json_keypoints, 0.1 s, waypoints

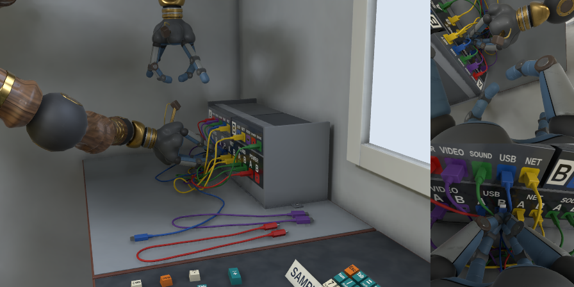R 651 464 872, 91 28 -31, 5 -81 -59, 0, tips 0 -6 181, 9 4 183, -3 11 179, -13 -1 179. L 543 505 1079, 0 0 -100, -75 -66 0, 24, tips 0 22 163, 146 0 158, 0 -22 163, -145 0 158. Base. Camera 727 -830 1209, -5 97 -23, 100 5 -3
{"right": {"points": [542.3, 430.1, 909.2, 650.7, 472.2, 877.9, 651.7, 456.1, 866.1], "thumb": [0.0, -6.4, 180.9], "index": [9.0, 3.6, 183.3], "middle": [-2.8, 10.8, 178.8], "ring": [-13.2, -0.6, 178.7]}, "left": {"points": [543.4, 505.6, 1198.7, 526.7, 490.8, 1078.7, 559.8, 520.1, 1078.6], "thumb": [0.0, 22.0, 163.0], "index": [145.6, 0.1, 157.7], "middle": [0.3, -21.8, 162.8], "ring": [-145.4, 0.2, 157.8]}, "base": [0.0, 0.0, 0.000]}

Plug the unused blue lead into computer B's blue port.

{"right": {"points": [551.4, 432.0, 908.4, 660.1, 473.9, 877.8, 661.2, 457.1, 865.6], "thumb": [0.0, 11.7, 169.8], "index": [-20.2, -0.2, 166.2], "middle": [0.0, -9.2, 165.8], "ring": [7.7, -0.5, 165.7]}, "left": {"points": [544.0, 505.3, 1198.6, 526.9, 490.3, 1078.6, 560.5, 520.0, 1078.5], "thumb": [0.0, 22.0, 163.1], "index": [145.7, 0.1, 157.7], "middle": [-0.2, -22.2, 162.5], "ring": [-144.8, 0.2, 158.5]}, "base": [0.3, -0.2, 0.000]}
